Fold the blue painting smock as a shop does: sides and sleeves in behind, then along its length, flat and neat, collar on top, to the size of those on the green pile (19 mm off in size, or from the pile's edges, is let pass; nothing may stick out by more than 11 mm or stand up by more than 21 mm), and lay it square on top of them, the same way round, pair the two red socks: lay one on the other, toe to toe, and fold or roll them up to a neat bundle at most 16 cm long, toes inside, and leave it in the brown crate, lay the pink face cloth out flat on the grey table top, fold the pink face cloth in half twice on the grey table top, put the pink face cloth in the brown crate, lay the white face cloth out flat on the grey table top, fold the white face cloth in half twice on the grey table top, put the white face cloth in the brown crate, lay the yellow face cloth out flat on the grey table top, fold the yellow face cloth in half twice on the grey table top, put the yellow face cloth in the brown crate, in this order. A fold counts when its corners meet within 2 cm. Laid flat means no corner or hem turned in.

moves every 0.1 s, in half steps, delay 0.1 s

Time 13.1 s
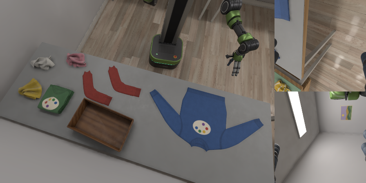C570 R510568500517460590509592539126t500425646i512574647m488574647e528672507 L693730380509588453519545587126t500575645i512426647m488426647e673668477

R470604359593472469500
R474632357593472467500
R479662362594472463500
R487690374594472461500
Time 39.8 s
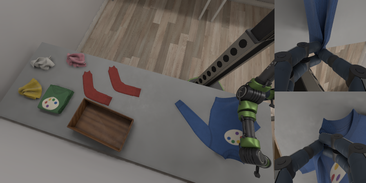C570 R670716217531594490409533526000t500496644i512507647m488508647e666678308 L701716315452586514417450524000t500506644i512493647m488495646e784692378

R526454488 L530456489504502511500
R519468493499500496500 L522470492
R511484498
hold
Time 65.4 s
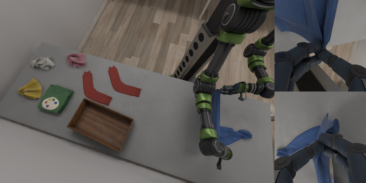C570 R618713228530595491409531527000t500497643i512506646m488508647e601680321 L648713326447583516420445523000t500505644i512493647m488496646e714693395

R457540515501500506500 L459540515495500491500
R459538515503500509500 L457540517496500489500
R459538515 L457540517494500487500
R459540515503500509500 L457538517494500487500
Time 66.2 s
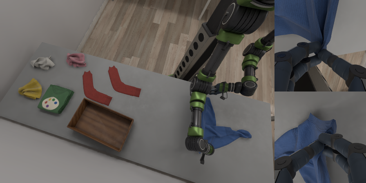C570 R602728232522597493407523527000t500497643i512506646m488508647e597681324 L632728331460591512413458525000t500505644i512493647m488496646e712693395

R457538515503500507500 L458540517494500487500
R457540515503500507500 L458538517494500487500
R459540515501500508500 L457538515496500487500
R459538515501500508500 L457540515496500487500
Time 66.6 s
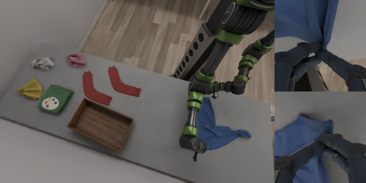C570 R594735234519598495406519528000t500497643i512506646m488508647e595681324 L624735333468594509409467527000t500505644i512493647m488496646e710693393

R459538515503500509500 L457540517496500487500
R459538515503500509500 L457538517494500489500
R459536515 L457536515494500489500
R461532516501500506500 L459534515496500487500
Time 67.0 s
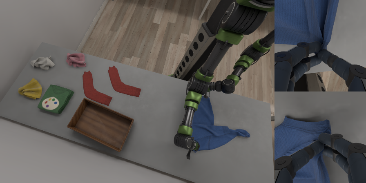C570 R586743237514599496405514528000t500497643i512506646m488508647e593681324 L616743336476597507407475527000t500505644i512493647m488496646e706692390

R461528514501502508500 L461530516496500487500
R461528514503502509500 L461530516496500487500
R463528514503500509500 L461528516496500487500
R463528514 L461530516496500487500
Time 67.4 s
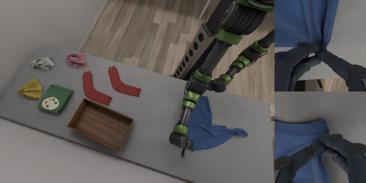C570 R579749239510599497405510528000t500497643i512506646m488508647e591681324 L609749338485599505405484528000t500505644i512493647m488496646e700691387

R463530514501500506500 L461528516494500487500
R463528514501500508500 L461528516494500489500
R467522513503500509500 L467522513495500491500
R474514510503500507500 L472516511497500491500
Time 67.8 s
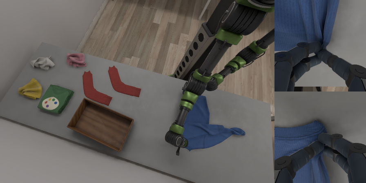C570 R572754241506600498404506528000t500497643i512506646m488508647e589680323 L602754340493600502404492528000t500505644i512493647m488496646e694689385

R478510508501500506500 L476510510497500493500
R481508507501500506500t500521487 L478508508497500493500
R480508509501500506500 L480510511497500493500
R480508509501500506500 L480510509499500494500
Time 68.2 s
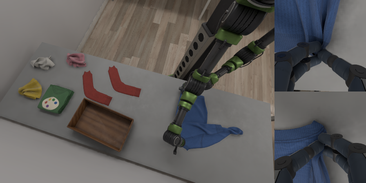C570 R568757242502600499404502528000t500497643i512506646m488508647e587679323 L598757341497600501404497528000t500505644i512493647m488496646e688688383

L486506508499500496500
hold
hold
L502500502
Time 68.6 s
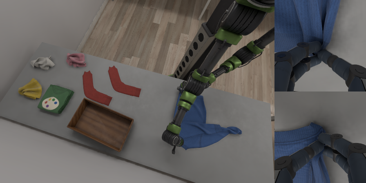C570 R566758243500600500404500528000t500497643i512506646m488508647e587678322 L595758342500600500404500528000t500505644i512493647m488496646e685686382

hold
R500498502i500481490
Rt500515491i500487492m500485492 Lt500484490i500515492m500511493
Rt500495499i500504498m500502498 Lt500504499i500497498m500494499
Rt500478502i500518500m500518500 Lt500522502i500481500m500477501
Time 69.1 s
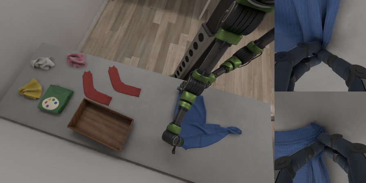C570 R565758243500600500404500528000t500497643i512506646m488508647e587678322 L595758342500600500404500528000t500505644i512493647m488496645e685686382

Rt500471503i500524501m500522500 Lt500522502i500478500
Rt500473503i500523502m500522501 Lt500526502i500477500m500476501
Rt500486500i500513500m500511500 Lt500513500i500488500m500488500
Rt500496500i500505500 Li500495500m500494500
